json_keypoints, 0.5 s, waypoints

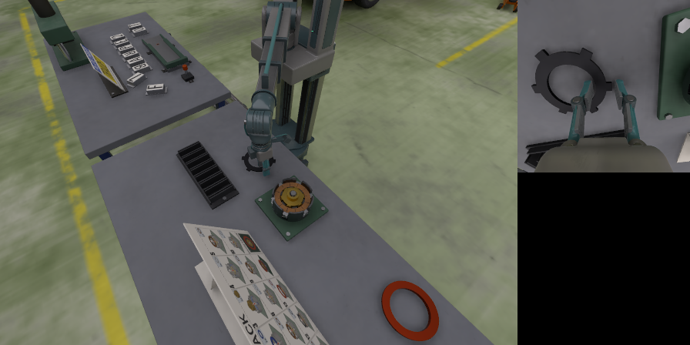R 543 534 15, -5 2 -100, 23 97 0, 37. Base. Camera 862 976 735, -33 -49 -81, -82 58 -2
{"arm": {"points": [549.3, 531.9, 135.3, 536.8, 506.4, 15.3, 549.6, 561.5, 15.6]}, "base": [0.0, 0.0, 0.000]}

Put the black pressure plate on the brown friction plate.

{"arm": {"points": [549.4, 532.2, 135.3, 540.9, 523.7, 15.4, 545.5, 544.2, 15.5]}, "base": [0.0, -0.1, 0.000]}
